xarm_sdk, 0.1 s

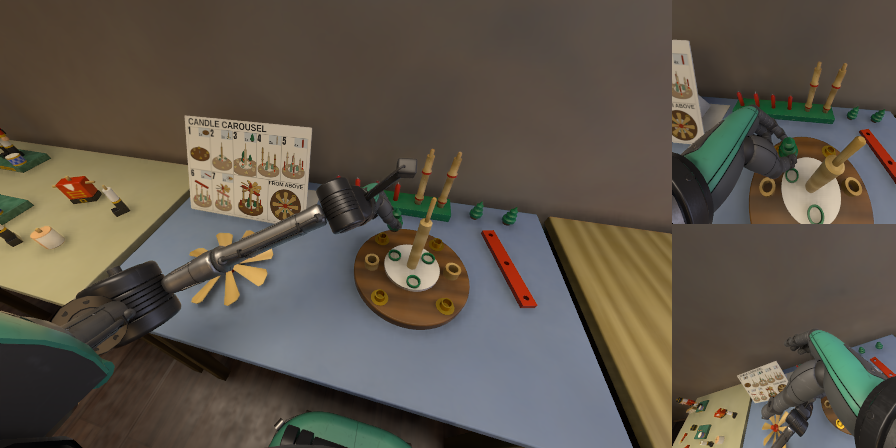R 400 -51 589, 21 91 -35, 96 -26 -11, 96, tips 15 -12 123, 21 106 124, 4 106 125, -13 107 122, -28 104 102. L 523 6 154, 22 -56 -80, -93 -38 0, 12, tips 16 -27 124, 16 -62 126, 6 -45 63, -10 -43 56, -22 -42 51. Base. Head 15 41. Camera 126 22 538, 66 19 -72, 25 -97 -3
right.set_servo_cartesian([399.6, -51.4, 589.1, -162.0, -68.5, 57.7])
right.set_gripper_position(850)
right.move_thumb(14.9, -12.0, 123.1)
right.move_index(21.1, 105.6, 124.2)
right.move_middle(3.9, 106.3, 125.3)
right.move_ring(-12.5, 106.7, 121.6)
right.move_little(-28.1, 104.4, 102.2)
left.set_servo_cartesian([523.4, 6.3, 154.4, 179.7, -37.2, -67.7])
left.set_gripper_position(103)
left.move_thumb(16.1, -26.9, 124.5)
left.move_index(15.8, -62.1, 125.8)
left.move_middle(6.5, -44.9, 63.1)
left.move_ring(-10.0, -43.1, 56.2)
left.move_little(-22.0, -41.8, 50.8)
base.move(0.0, 0.0, 0.0)
head.move(14.6, 40.7)

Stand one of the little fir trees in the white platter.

right.set_servo_cartesian([399.4, -51.8, 589.2, -162.0, -68.6, 57.7])
left.set_servo_cartesian([510.5, -7.4, 112.1, 179.5, -37.1, -67.9])
left.set_gripper_position(0)
left.move_thumb(18.1, -44.9, 119.4)
left.move_index(18.3, -44.7, 119.9)
left.move_ring(-10.1, -43.4, 56.1)
left.move_little(-21.7, -41.9, 50.7)
base.move(0.0, -0.2, 0.0)
